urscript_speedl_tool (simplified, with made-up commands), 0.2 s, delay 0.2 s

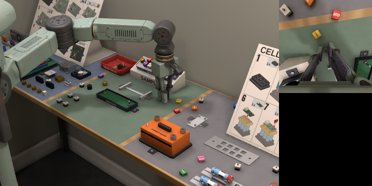R 55 837 1460, 0 100 0, -80 0 -60, 15. Base. Camera 856, -2 49 87, 100 5 0

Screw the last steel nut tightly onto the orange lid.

speedl(in_tool([0.013, 0.019, -0.077, 0.00, 0.00, -0.50]), a=5)
rq_move(239)
set_base([0.000, 0.000, 0.00])
